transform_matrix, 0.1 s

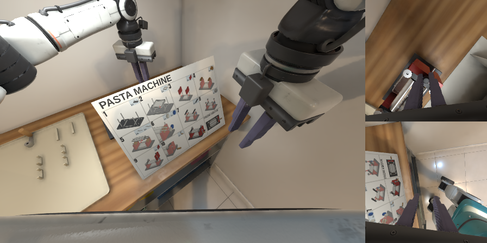R 301 -139 230, 0 0 -100, -95 -32 0, 37. L 608 154 146, 1 -1 -100, -19 -98 0, 15. Base. Camera 144 -1 489, 61 -1 -80, -2 -100 0
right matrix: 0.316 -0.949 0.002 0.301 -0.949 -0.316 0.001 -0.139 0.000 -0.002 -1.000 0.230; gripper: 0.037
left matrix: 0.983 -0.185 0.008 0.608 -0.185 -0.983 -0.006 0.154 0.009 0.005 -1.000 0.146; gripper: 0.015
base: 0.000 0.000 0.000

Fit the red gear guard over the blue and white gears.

right matrix: 0.316 -0.949 0.002 0.300 -0.949 -0.316 0.001 -0.139 0.000 -0.002 -1.000 0.230
left matrix: 0.983 -0.185 0.008 0.607 -0.185 -0.983 -0.013 0.154 0.010 0.012 -1.000 0.139; gripper: 0.000
